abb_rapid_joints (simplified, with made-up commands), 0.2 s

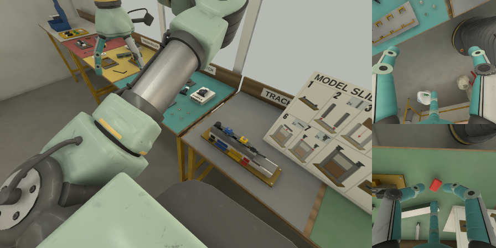R joints 93 79 -93 113 -125 108 124, 390 -444 878, 0 0 -100, 58 81 0, 43, tips 0 -30 146, 26 15 146, -26 15 147. L joints 112 -6 72 104 16 130 118, 340 469 1103, 0 0 -100, 0 -100 0, 142, tips 0 82 147, 71 -41 147, -71 -41 147. Torso joints 292. Base. Camera 88 47 1326, 54 41 -73, 61 -80 0
T_ROB_R: MoveAbsJ [92.7,79.3,-93.1,112.6,-124.6,108.4,124.0], v10, fine, tool0;
T_ROB_R: g_MoveTo 43.2;
T_ROB_R: Set_thumb [0.0,-29.9,146.3];
T_ROB_R: Set_index [25.5,14.5,146.2];
T_ROB_R: Set_middle [-25.5,14.8,146.6];
T_ROB_L: MoveAbsJ [112.0,-6.2,71.6,103.9,16.0,130.3,118.3], v10, fine, tool0;
T_ROB_L: g_MoveTo 142.1;
T_ROB_L: Set_thumb [0.0,82.0,146.6];
T_ROB_L: Set_index [71.1,-41.0,146.5];
T_ROB_L: Set_middle [-71.1,-41.0,146.5];
Set_torso [291.6];
Set_base [0.0,0.0,0.0];

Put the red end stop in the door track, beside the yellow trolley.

T_ROB_R: MoveAbsJ [91.2,79.3,-93.4,112.7,-124.5,106.2,125.2], v30, fine, tool0;
T_ROB_R: g_MoveTo 43.3;
T_ROB_R: Set_thumb [0.0,-29.5,146.2];
T_ROB_R: Set_index [25.7,14.5,146.2];
T_ROB_R: Set_middle [-25.6,15.0,146.6];
Set_base [0.0,0.1,0.0];
